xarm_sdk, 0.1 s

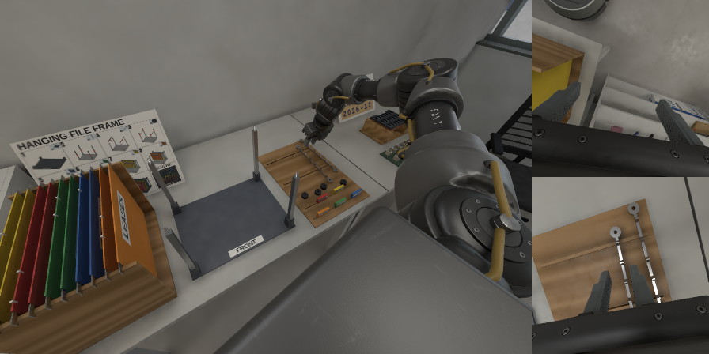R 561 -642 94, 33 -6 -94, -20 -98 0, 28. L 408 442 303, 0 0 -100, 0 100 0, 110. Base. Head -38 47. Camera 113 -49 642, 54 -42 -73, -62 -79 0
right.set_servo_cartesian([560.6, -641.5, 93.5, -179.8, -19.8, -11.5])
right.set_gripper_position(217)
left.set_servo_cartesian([408.1, 441.7, 302.6, 180.0, 0.0, -180.0])
left.set_gripper_position(850)
base.move(0.0, 0.0, 0.0)
head.move(-38.0, 47.0)

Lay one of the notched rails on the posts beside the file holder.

right.set_servo_cartesian([557.5, -640.7, 88.8, -179.8, -19.8, -11.5])
left.set_servo_cartesian([408.4, 441.7, 302.5, 180.0, 0.0, -180.0])
